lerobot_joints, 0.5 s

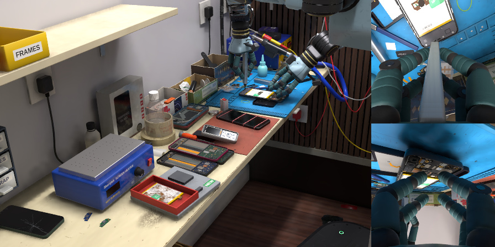R joints 33 47 -84 124 2 -49 -36, 377 -26 44, 54 47 -70, -65 76 0, 14, tips 19 -15 131, 19 15 131, -19 15 131, -19 -14 131. L joints 93 -4 -127 57 -63 60 129, 520 -19 77, -1 -3 -100, 24 97 -3, 7, tips 19 13 131, 19 -10 131, -19 -5 130, -19 5 130. Torso joints 689. Base. Camera -528 1255 645, 66 -62 -42, -70 -71 -5
{"right_j1.pos": 32.9, "right_j2.pos": 46.9, "right_j3.pos": -84.4, "right_j4.pos": 123.9, "right_j5.pos": 2.0, "right_j6.pos": -49.2, "right_j7.pos": -36.2, "right_grip.pos": 12, "right_thumb_x.pos": 18.6, "right_thumb_y.pos": -15.4, "right_thumb_z.pos": 131.0, "right_index_x.pos": 18.6, "right_index_y.pos": 14.7, "right_index_z.pos": 131.1, "right_middle_x.pos": -18.6, "right_middle_y.pos": 14.5, "right_middle_z.pos": 130.8, "right_ring_x.pos": -18.6, "right_ring_y.pos": -14.4, "right_ring_z.pos": 130.9, "left_j1.pos": 92.6, "left_j2.pos": -4.4, "left_j3.pos": -127.0, "left_j4.pos": 56.8, "left_j5.pos": -63.4, "left_j6.pos": 60.2, "left_j7.pos": 129.4, "left_grip.pos": 6, "left_thumb_x.pos": 18.8, "left_thumb_y.pos": 13.3, "left_thumb_z.pos": 130.9, "left_index_x.pos": 18.6, "left_index_y.pos": -9.6, "left_index_z.pos": 130.9, "left_middle_x.pos": -18.6, "left_middle_y.pos": -4.9, "left_middle_z.pos": 129.9, "left_ring_x.pos": -18.6, "left_ring_y.pos": 5.2, "left_ring_z.pos": 130.2, "t1.pos": 688.8, "forward.pos": 0.0, "left.pos": 0.0, "turn_left.pos": 0.0}

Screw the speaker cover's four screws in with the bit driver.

{"right_j1.pos": 32.8, "right_j2.pos": 46.6, "right_j3.pos": -84.5, "right_j4.pos": 123.0, "right_j5.pos": 1.9, "right_j6.pos": -48.9, "right_j7.pos": -36.1, "right_grip.pos": 15, "right_thumb_x.pos": 18.9, "right_thumb_y.pos": -16.1, "right_thumb_z.pos": 132.1, "right_index_x.pos": 18.6, "right_index_y.pos": 17.8, "right_index_z.pos": 132.1, "right_middle_x.pos": -18.6, "right_middle_y.pos": 14.9, "right_middle_z.pos": 131.0, "right_ring_x.pos": -18.6, "right_ring_y.pos": -14.8, "right_ring_z.pos": 131.1, "left_j1.pos": 89.2, "left_j2.pos": -4.7, "left_j3.pos": -121.4, "left_j4.pos": 57.0, "left_j5.pos": -70.5, "left_j6.pos": 64.3, "left_j7.pos": 64.4, "left_grip.pos": 0, "left_thumb_x.pos": 19.1, "left_thumb_y.pos": -3.4, "left_thumb_z.pos": 124.0, "left_index_x.pos": 17.6, "left_index_y.pos": 15.3, "left_index_z.pos": 116.9, "left_middle_x.pos": -18.6, "left_middle_y.pos": 15.2, "left_middle_z.pos": 118.1, "left_ring_x.pos": -18.6, "left_ring_y.pos": -15.5, "left_ring_z.pos": 118.3, "t1.pos": 687.8, "forward.pos": -0.1, "left.pos": -0.1, "turn_left.pos": 0.0}
